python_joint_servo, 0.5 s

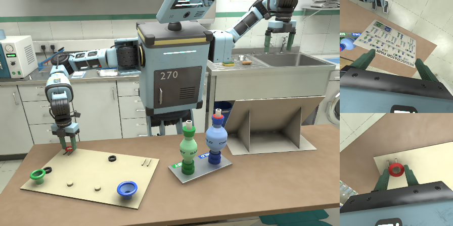R joints 112 114 -125 113 75 -69 31, 194 -583 42, 0 -1 -100, 47 88 0, 41. L joints 8 129 22 105 133 -95 25, 340 391 461, 0 0 -100, 0 100 0, 110. Torso joints 503. Base. Camera 1298 -424 700, -86 27 -43, 30 95 -1
right.servo_j([1.952, 1.993, -2.179, 1.969, 1.312, -1.202, 0.542])
right.gripper.move(0.041)
left.servo_j([0.144, 2.259, 0.389, 1.825, 2.316, -1.653, 0.443])
left.gripper.move(0.110)
torso.move(0.503)
base.move(0.000, 0.000, 0.000)

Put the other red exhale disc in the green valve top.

right.servo_j([1.861, 1.759, -2.154, 2.171, 1.216, -1.159, 0.974])
right.gripper.move(0.037)
left.servo_j([0.139, 2.259, 0.388, 1.825, 2.315, -1.650, 0.443])
